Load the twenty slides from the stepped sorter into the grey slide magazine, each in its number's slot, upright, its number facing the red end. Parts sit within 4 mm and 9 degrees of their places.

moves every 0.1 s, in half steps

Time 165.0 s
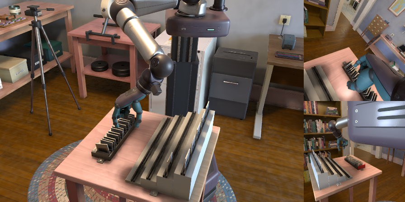C530 R484641453499600495402498481034t515514624i515580626m506544574r490540566l479539560e473567539

R619486390504396502500e531478452
R615494393504398502500e536486450
R605498401504406502500e537492455
R594502412504416502500e538498456
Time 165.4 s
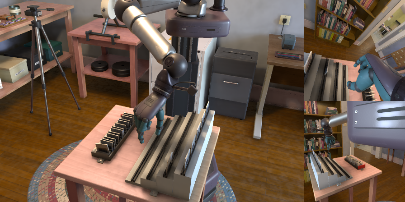C530 R504639434500600498430499428034t515514624i515580626m506544574r490540566l479539560e479563531

R579500427502432501500
R562502442501446498500
R543504460501462498500
R525508476500476500500
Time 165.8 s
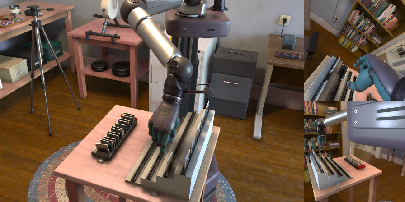C530 R516639423500600500460500408034t515514624i515580626m506544574r490540566l479539560e485563525

R514510488500488500500
R505512498
R502508501498498499500
hold
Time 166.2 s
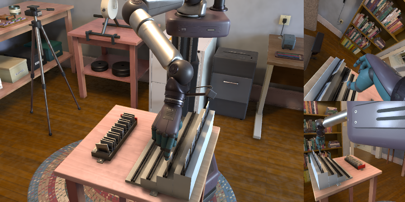C530 R518641421500600500465500406034t515514624i515580626m506544574r490540566l479539560e486564524

hold
hold
hold
hold
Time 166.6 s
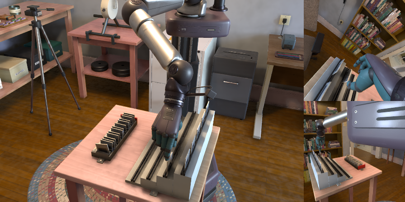C530 R518641421500600500466500406034t515514624i515580626m506544574r490540566l479539560e486564524

hold
hold
R499510502
R497520503
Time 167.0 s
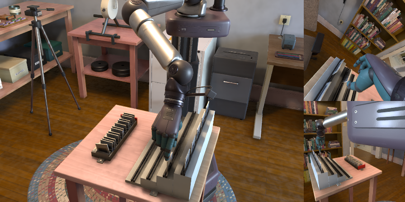C530 R518641421500600500465500406034t515514624i515580626m506544574r490540566l479539560e486565524

R498534504
R499538502
R501534503
R499524502t500505500i500495500e505516498
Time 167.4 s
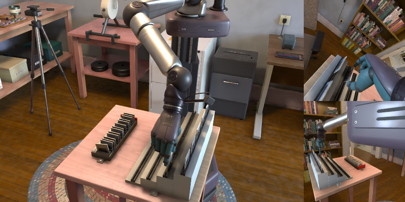C530 R517647421500600500465500406034t515514624i515580626m506544574r490540566l479539560e487567524

hold
Rt500505500i500495500
Rt500502500i500497500
R501500503t500506499i501493499m500500497r500500498l500500498
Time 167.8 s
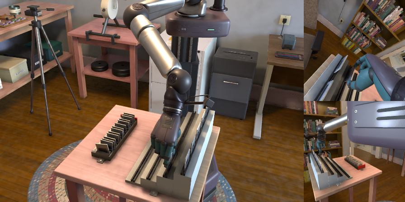C530 R517648421500600500465500406030t515516624i515577626m506544574r490540566l479539560e487569524

R501494503r500500497
R498484506500504500500t500507499m500500497l501500497
R481476518500518500500i500493499m500500497r500500497
R460472537500534500500m500500497r500500497l501501498
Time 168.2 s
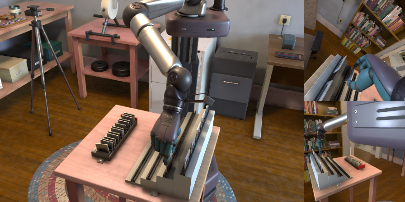C530 R517646422500600500463500407029t515516624i515576625m506544571r490540563l479539557e486567524

R433480561500558500500m500500497r500500497l500500498e468486530
R411490582500578500500e462492538
R391496597500594500500m500500497r500501498l500500498e464500539
R381500606502604501500e465500542
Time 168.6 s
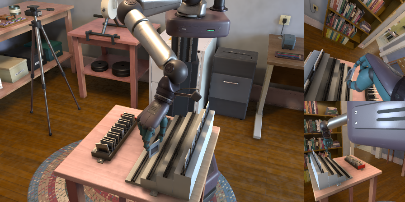C530 R503644434500600499429500430029t515516624i515576625m506544567r491540560l479540555e480566530

R377500611502606501500e471508538
R379502610502606501500r499501499l500501499e473510538
R386502604502600501500e476512536
R397506595502592501500e480514531
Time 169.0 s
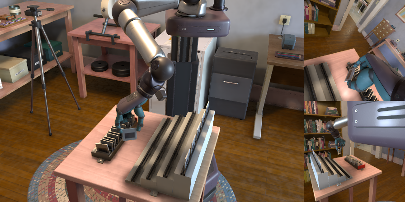C530 R482643452500600499401500485029t515516624i515576625m506544566r490541559l479541553e475568538

R411520582502578501500e486522527
R427538569502566501500
R446556551502550501500
R464566535502534501500
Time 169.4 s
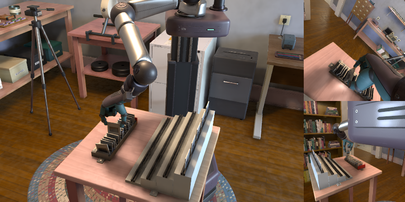C530 R468649465500600500404500527029t515516624i515576625m506544566r490541559l478541553e473572542

R481562520500518500500
R492548509500508500500
R499530506
hold
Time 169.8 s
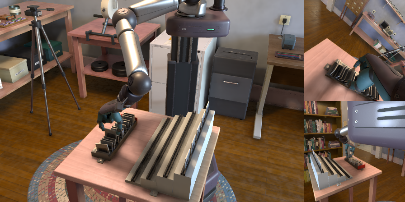C530 R465658467500600500406500535029t515516624i515576625m506544566r490541559l478541553e475577541

hold
hold
Rt500509499i501492499r500501499
R502502501t501511499i502490499m500501498r500501498l500501499
R502504501t501512499i502489499
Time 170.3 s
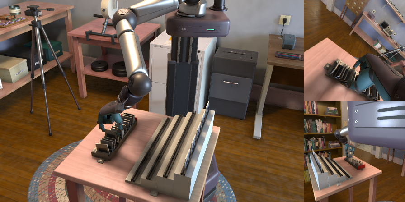C530 R465658467500600500406500535029t515517624i515576625m506544565r490542558l478541553e475577541

R502508501m500501498r500501498l500501498
R501512503
R501514503m500500499
R501516503
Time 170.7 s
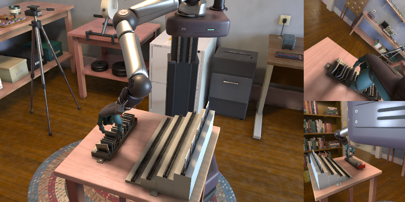C530 R465660467500600500406500534029t515517624i516577626m506545563r490543556l478542551e475578541

R501514503
R501514503
R499514502
R500516500
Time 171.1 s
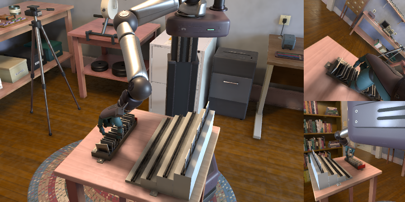C530 R465662467500600500406500534029t515517624i516577626m506545563r490543556l478542551e476579541

R500516500
R502514501
R501510503
hold
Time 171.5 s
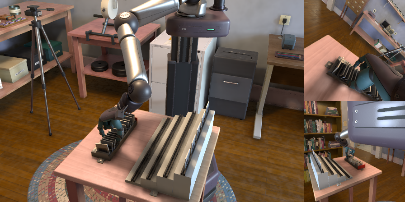C530 R465665467500600500406500535029t515517625i516577626m506545563r490543556l478542551e476580540

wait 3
Rt501507499i500493499
R502498501t500501500i500499500
R504488502t500498500i500502500
R507474503500496500500t500496500i501504500
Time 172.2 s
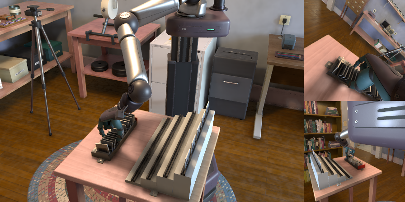C530 R465664467500600500406500534031t515516625i515578626m506545563r490543556l478542551e476580540

R525454508500488500500i500503500e481476514
R547434513500478500500i500502500m500500501e474468526
R576416519500464500500m500499505r500498504l500499501
R601406523500452500500m500500506r500499504l501498505
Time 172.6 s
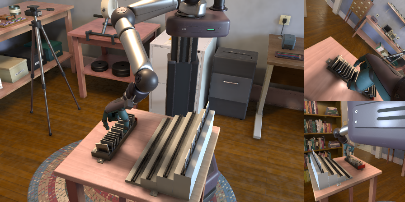C530 R472654469500600500403500523035t515513625i516581626m506544564r490542557l478542551e472575544

R624402531500440500500i499500500m500500506r500498507l501497505
R639408535500432500500m500500506l501498505e480440516
R651420538500426500500m500499505r500499505l500499504e488448508
R657436539500422500500r500500502l500500503e498454495
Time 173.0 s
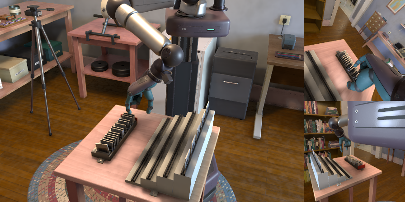C530 R495638474500600500401500485035t515513625i515581626m506544573r490540564l479539557e468565547

R661458540500420500500r500500502e508464482
R661480540501422498500t500501500m500500501e514478473
R653494539501424498500e521488466
R646500536501428498500e526492459
